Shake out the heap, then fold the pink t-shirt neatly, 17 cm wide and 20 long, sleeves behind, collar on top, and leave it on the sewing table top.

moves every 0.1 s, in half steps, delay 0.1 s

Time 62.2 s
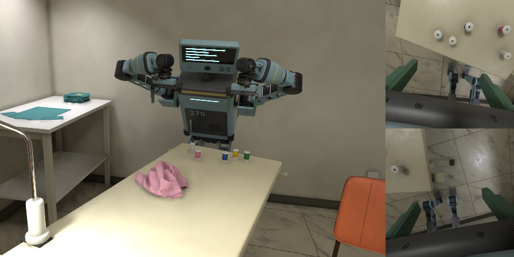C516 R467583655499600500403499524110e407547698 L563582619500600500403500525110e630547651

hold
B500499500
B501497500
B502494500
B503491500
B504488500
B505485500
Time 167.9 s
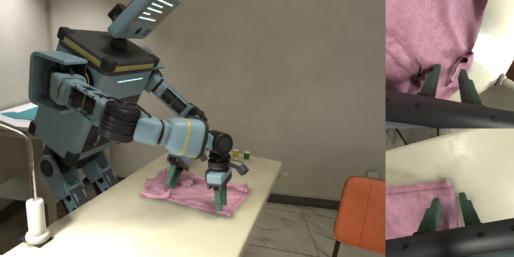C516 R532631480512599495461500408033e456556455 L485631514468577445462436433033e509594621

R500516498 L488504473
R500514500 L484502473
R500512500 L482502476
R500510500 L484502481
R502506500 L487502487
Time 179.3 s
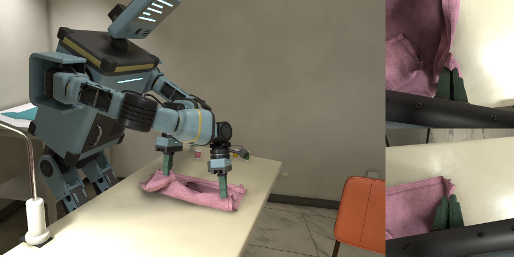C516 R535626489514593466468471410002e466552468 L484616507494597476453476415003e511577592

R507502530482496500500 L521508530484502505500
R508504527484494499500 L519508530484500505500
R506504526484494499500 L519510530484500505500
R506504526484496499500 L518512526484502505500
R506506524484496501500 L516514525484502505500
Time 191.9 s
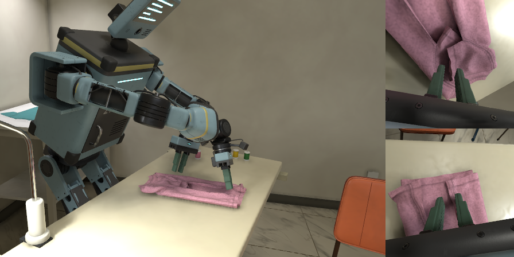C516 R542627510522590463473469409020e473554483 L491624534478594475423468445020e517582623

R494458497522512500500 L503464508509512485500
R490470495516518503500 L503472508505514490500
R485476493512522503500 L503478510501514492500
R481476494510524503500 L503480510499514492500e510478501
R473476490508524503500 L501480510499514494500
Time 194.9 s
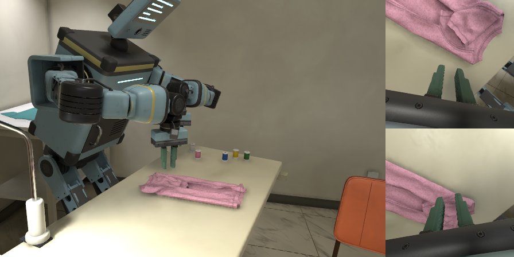C516 R487605496500600500411500455020e437536438 L489604551501599483400501496020e524566626

R500500500e509442513
Re509440515
Re510444517 Le502504500
Re508444519
R500500502e510440525
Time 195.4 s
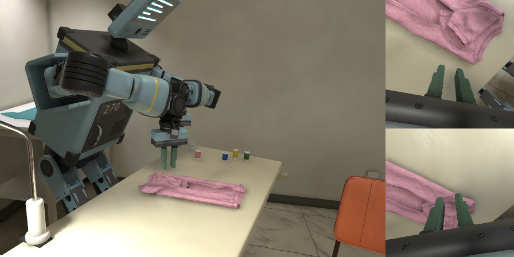C516 R487605496500600500411500455020e439520442 L489604551501599483400500496020e524565627

Re510442527
R500500500e506460520
hold
hold
hold
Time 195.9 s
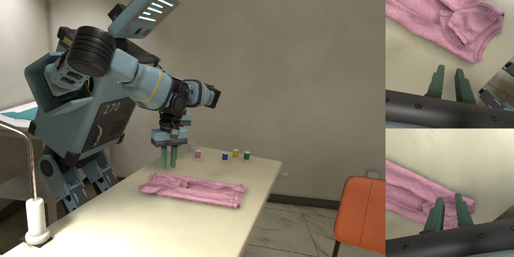C516 R487605496500600500411500455020e441512447 L489604551501599483400500496020e524566627

R494504505500504500528 L494504499498502500522
R487508509502510500500e497516492 L490508497498504500500
R479512516504518502500e495528484 L484514495498508500500
R476516518504522502500e497522488 L480518496498510500500
R472518521504526500500e497514492 L478520496496510500500
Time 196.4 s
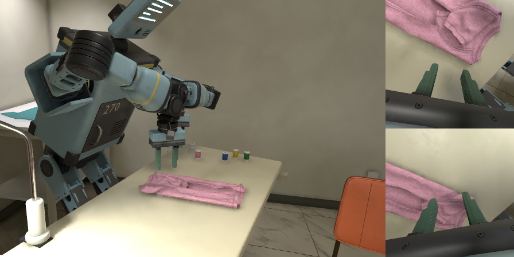C516 R484606498500600502408501462048e440515445 L487606550501598482400500499042e524567626

R468520523504528502500e499524492 L475522494496510500500
R468520525504528502500e497532486 L473520494496510500500
R468520523504528502500 L475522494496512500500
R470520523504528502500 L475522494496512500500
R470520525504528500500 L475520494496510500500
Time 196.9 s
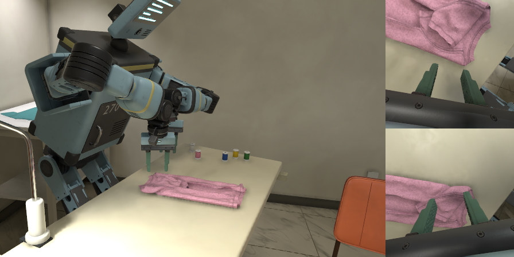C516 R475612504500600506401501489048e440522443 L480612548498598478401500510042e522572624

R468520525504528500500 L473522494496510500500
R468520523504528502500 L475522494496512500500
R472520521504528502500 L475520494496512500500
R474518520504524502500 L477518494496510500500
R479514516504518502500 L484514495496508500500
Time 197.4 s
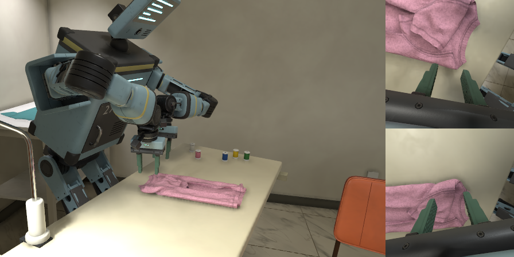C516 R468617510502600509401501513048e441526442 L473617547495597475402500519042e520576623

R485510511502514500500 L488510497
R493504507500508500500
L498502500500502500500
R500500500
hold
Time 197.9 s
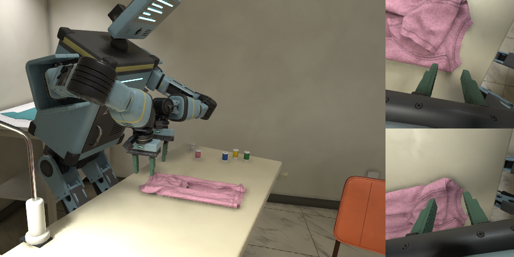C516 R464619513502599510403500524048e442529442 L470619546494596473403501524042e519578622

R500502500 L500502500
R500508500 L498508500
R498514500 L498514500
R498522500 L496522500
R498528500 L496528500
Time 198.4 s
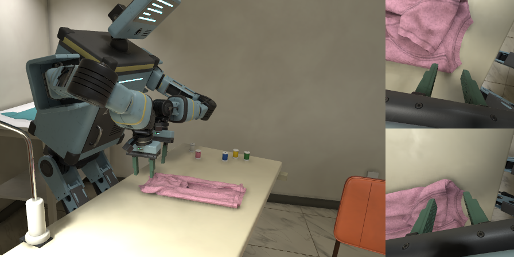C516 R464622513502599510403500523048e443531442 L470622546494596473403501524042e519579623

R498534500e497542492 L494534503
R498534500 L494536503
R498534500 L494534501
R498532500 L494530501
R498524500 L496524500
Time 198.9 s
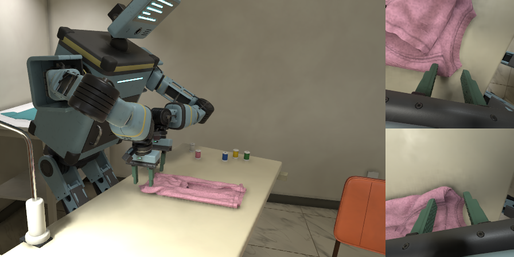C516 R463631513502599510403500523048e444540442 L468631547494596473403500524042e516584624

R500518500 L496518500
L496510502
hold
hold
hold
R500502500
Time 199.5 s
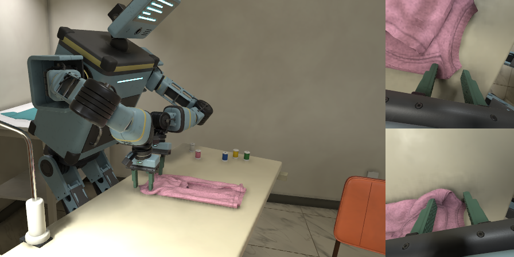C516 R463634513502599510403500523048e444542442 L468634547494596473403501524042e515585625

R500504500 L500502498
L500504498
R498504502 L500504498
R500504502 L500504500
R500504500 L500504500
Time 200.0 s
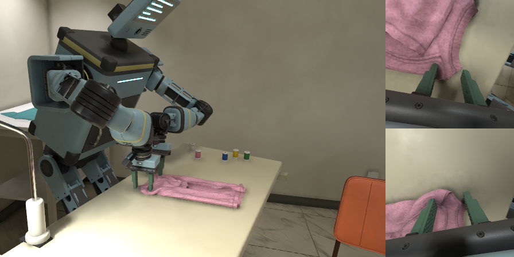C516 R463635513502599510403500523048e444543443 L468634547494596473403501524042e515586625

R500504500 L500504500
R500504500 L500504498
R500504500 L500504498
R500504500
R500504500
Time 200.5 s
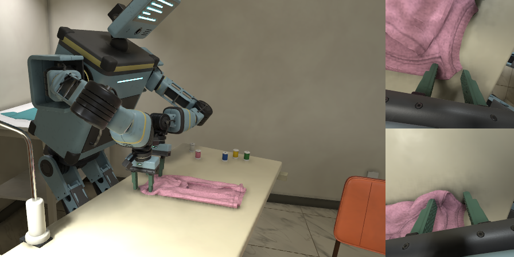C516 R463636513502599510403500523048e444543443 L468635546494596473403501524042e515586624

R500504500 L500504500
R500504500
hold
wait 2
R500504500500500500497 L500504500500500502497
L500504500500500502496
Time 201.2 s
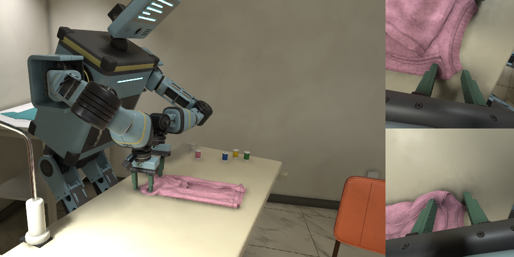C516 R463636513503599510403501523047e444544443 L468635546494596473403501524039e515586625

R500502500 L500504500502500500497
R498502500502502502497
L498504500500500502497
R500504500500500502497
L500502502500500502497
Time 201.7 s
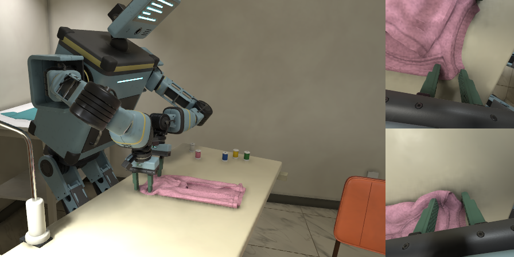C516 R464636513503599510403500524039e444544443 L468635546494596473403501524033e515586624

R498502500500500502497 L500504502
R498504500 L500504500500500500497
R498504500500500500497
L498504500502500502497
R498504500500500502497
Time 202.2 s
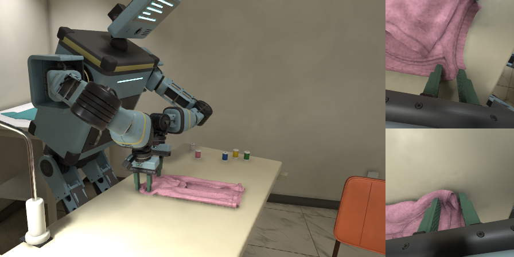C516 R464636513503599510403501524034e444544443 L468635546494596473403501524025e515586624

L500504502500500500497
R500504500500500502497
L500504500500500502497
R498504500500500500497 L500506500
L500504502502498500497
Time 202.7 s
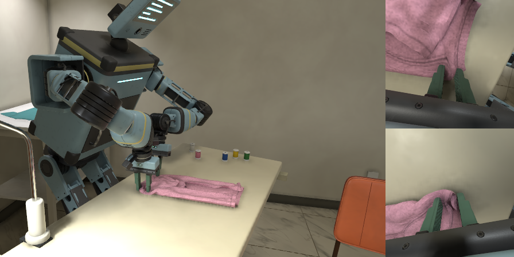C516 R464636513503599510403501523025e444544443 L468635546494596473403500524019e515586625

R498504500502500502497
L498504500500500500497
R498504500500502502497
L500504502500500502497
R498504500500500502497
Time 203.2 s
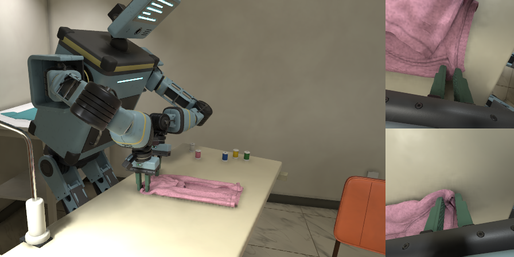C516 R464636513503599510403500524020e444544443 L468635546494596473403501524012e515586624

L500506500502500500497
R498506500500500500497 L500504500502500500500
L498504502500500502497
R498504498500500502497
hold
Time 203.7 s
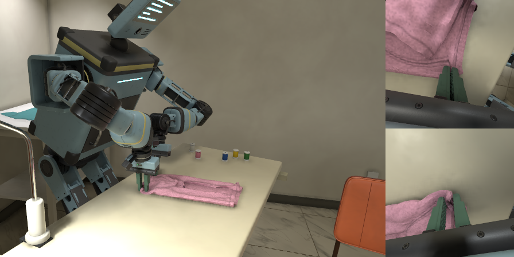C516 R463636513503599510403500524012e444544443 L468635546494596473403500524003e515586625

R500504500500500502497
hold
R498504500500500500497
hold
hold
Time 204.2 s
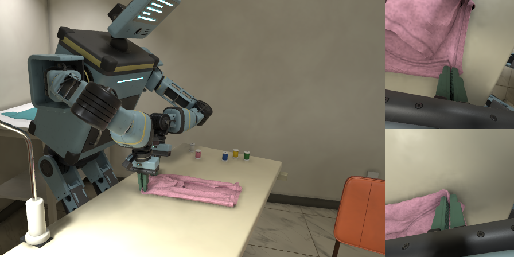C516 R463636513503599510403500523004e444544443 L468635546494596473403500524003e515586625

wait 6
L500500500500500500510
L500498502502500500500
L500496500
L500494500
hold
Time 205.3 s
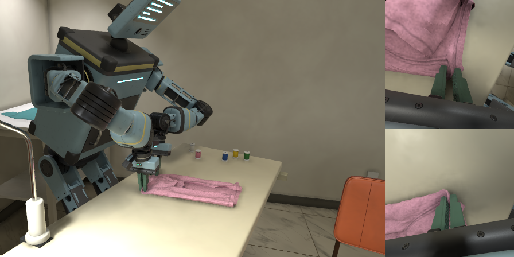C516 R463636513503599510403500523004e444544443 L467634546494596474403500524013e515586624

hold
hold
L500496498500500500531
L500490498
L500486500
L500484500
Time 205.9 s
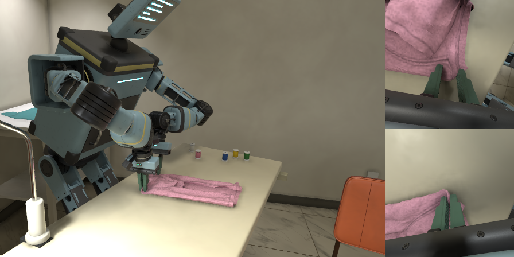C516 R463636513503599510403500523004e444544443 L467633546494596474403500524034e515585624

L500486502503500494500
L498490502507500489500
L492492503509500485500
L490494505511500485500
L490496505509498487500
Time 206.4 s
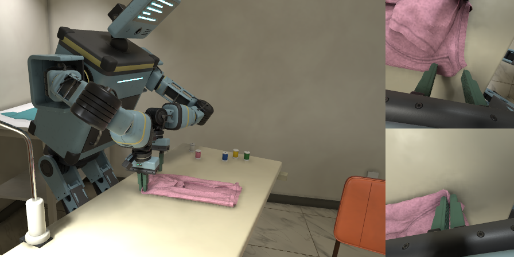C516 R463636513503599510403500523004e444544443 L466630547502598479403507524044e515584616

L492498503507498489500
hold
L498500500
hold
hold
L500512500500500502500
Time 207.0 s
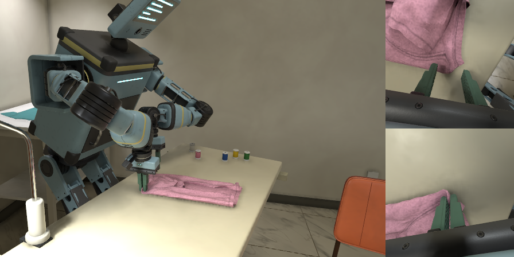C516 R463636513503599510403500523004e444544443 L465629548508598483404512524044e514584612

L500522502501500506500
L500526502503500508500
L500524500503500506500
R500506498 L500516500500500504500
hold
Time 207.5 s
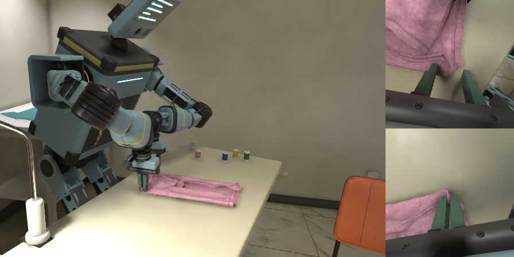C516 R463636513503599510403500523004e444544443 L465635548504599484403507524044e514586615

hold
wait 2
L500502500
hold
L500502500
L500502498
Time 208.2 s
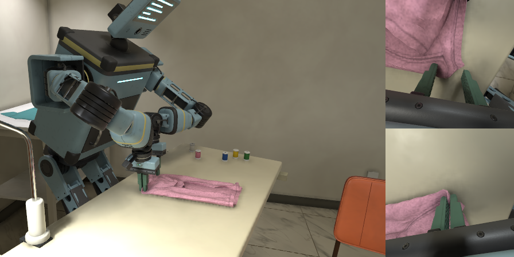C516 R464636513503599510403500523004e444544443 L465635548503599484403507524044e513586615

L500504498
L500504500
L502504500
L502504498
L500504498
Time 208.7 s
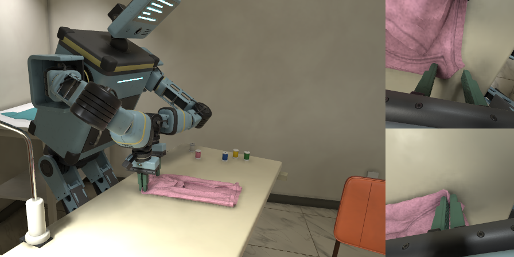C516 R464636513503599510403500523004e444544443 L465636548503599484403507524044e513587615

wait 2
L500504498500500500497
L502504498
L504502498500500500497
L506502497
L506504499500500500497
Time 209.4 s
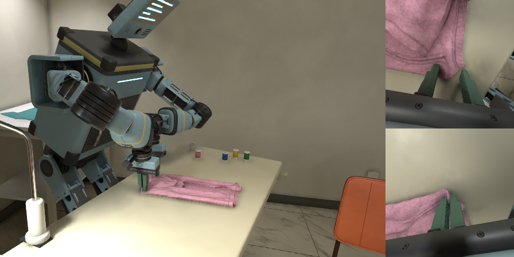C516 R464636513503599510403500523004e444544443 L465636548503599484403507524038e513586615

hold
L504502500500500500497
L506504497
L504504498500500500497
L504502500
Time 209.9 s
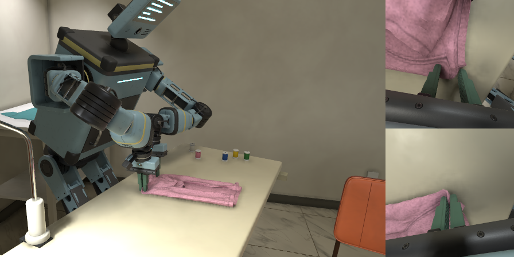C516 R463636513503599510403500523004e444544443 L466636547503599484403507524029e514586616

L504504500500500500497
L506504499
L504504500500500502497
L504504500
L504504500502500500497
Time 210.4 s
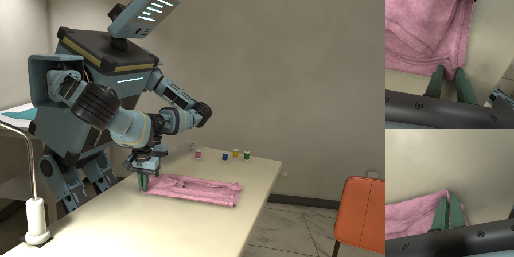C516 R464636513503599510403500523004e444544443 L467636547503599483403507524023e514586616

L506504497
L504504500500500500497
L504502500
L504504500500500502497
L506504499
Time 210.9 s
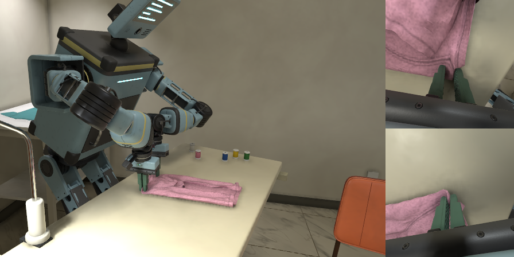C516 R463636513503599510403500523004e444544443 L468636547504599483403507524015e514585616

L506504499500500500497
hold
L504504500500500500497
hold
L502504500502500500497
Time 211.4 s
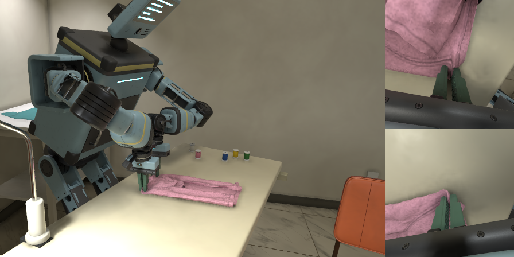C516 R464636513503599510403500523004e444544443 L469636547503599483403507524009e514585617

hold
hold
hold
R500494498500500498500 L500494500500498500500
R502484498500500496500 L502482500498498500500
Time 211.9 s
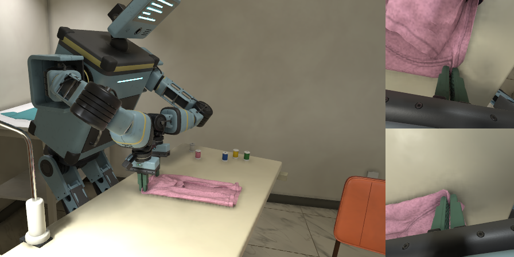C516 R463636513503599510403500523004e444544442 L469635547504599484403507524004e514585616

R506472497497498494500 L506470499498498500500
R510460497497498492500 L510462499498498498500
R512454497497498490500 L512456499496496496500
R514456495497498490500e491466495 L514456499
R518456494e494460497 L518454496498498498500
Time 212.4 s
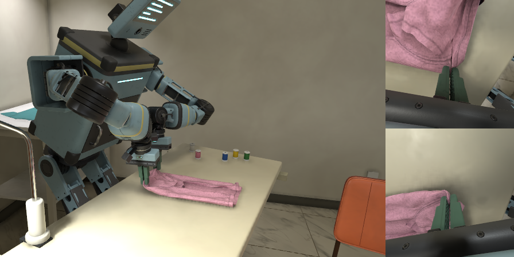C516 R466626512510599508403508522004e442537441 L471626546506598481403510521004e517581616

R522456494 L522454494
R526456496500500500500 L526456494
R530456493 L528458494
R532460493 L532458493
R535462493 L534460493
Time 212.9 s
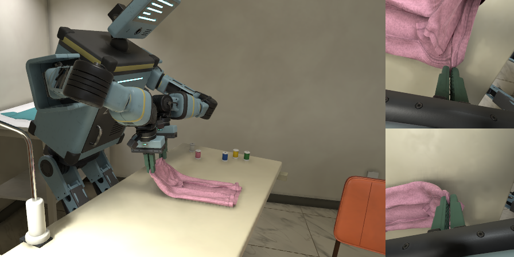C516 R472614511512599508403510522004e440528441 L478614545506598481403510521004e520574616

R537466491 L537466493
R537470491e503480506 L537472493500500502500
R537476491e505482506 L537474493500500504500
R539480492500500504500e507486507 L537478493500500504500e503488506
R539482492503500506500e511490509 L541482490500500504500e509480511
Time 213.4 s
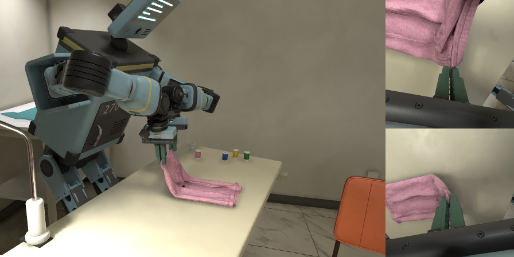C516 R482606508511599508403509522004e441523442 L488605543505598481403509521004e523568619

R541482490503500506500 L545482490501500506500
R543482490500500504500 L547480492501500506500
R543486490501500506500 L545486492503500506500
R543490490501500506500 L547488490503500506500
R545492490503500506500 L547492490501500506500
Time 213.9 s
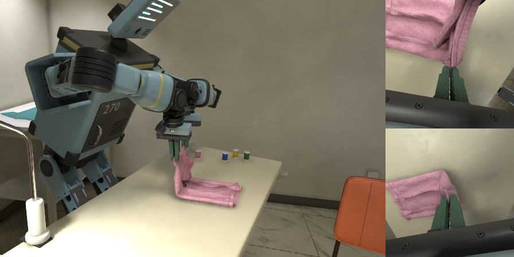C516 R494601506505599510402503522004e445523445 L501601540500598483402503521004e525563621

R543496490501500506500 L547494490501500506500
R543498490501500506500 L545498492501500506500
R543502490501500506500 L545504492501500508500
R541508490503500506500 L545508490501500508500
R541514490503500508500e528510524 L545512490503500508500
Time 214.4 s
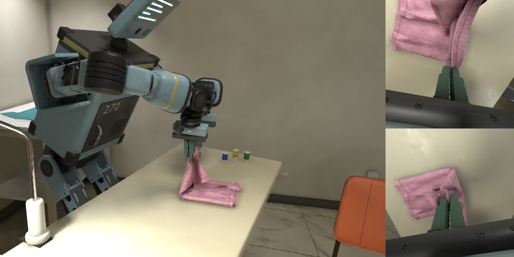C516 R505601504500599511402497522004e449525449 L512601538494598483402497521004e525563622

R541516490503500508500e530514525 L545514490503500508500
R543518490501500508500 L545518490501500508500
R539522490501500508500 L545520492501500508500
R541518492501500506500 L543518492501500506500
R539522492501500506500 L539522492503500506500
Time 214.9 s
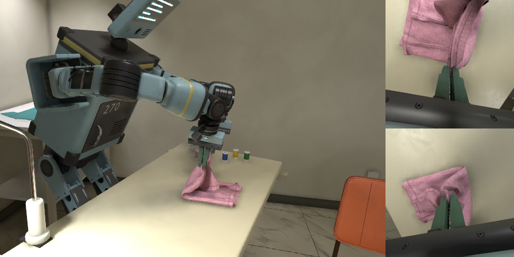C516 R517605501491599513403489522004e459531457 L526605535485598485403489521004e524563618

R539524490501500506500 L539524492503500506500
R537526491503500506500 L537526493501500506500
R535530493 L535530491500500504500
R535534493500500502500 L535532493500500502500
R535536491500500504500 L534534493500500502500
